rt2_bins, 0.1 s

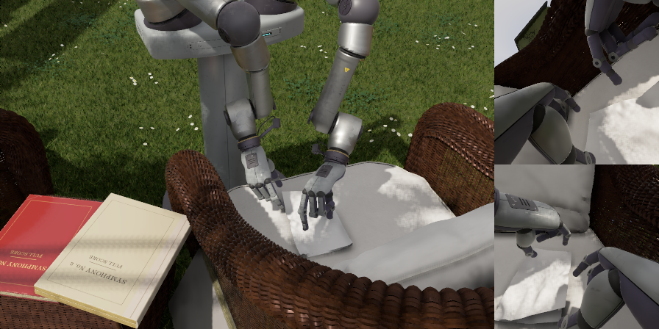R 449 -8 446, 17 44 -88, 89 -46 -5, 44, tips 16 5 137, 27 96 138, 6 36 99, -11 31 88. L 586 45 454, 40 -7 -91, -38 90 -23, 44, tips 16 -5 137, 27 -96 138, 6 -36 99, -11 -31 88. Camera 1296 -434 1307, -73 29 -62, 37 93 -1

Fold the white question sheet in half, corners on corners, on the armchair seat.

0 128 128 128 128 128 128 147 128 128 128 128 128 128 128 128 128 128 128 128 127 130 128 122 135 135 148 128 128 128 128 128 128 128 128 128 128 128 128
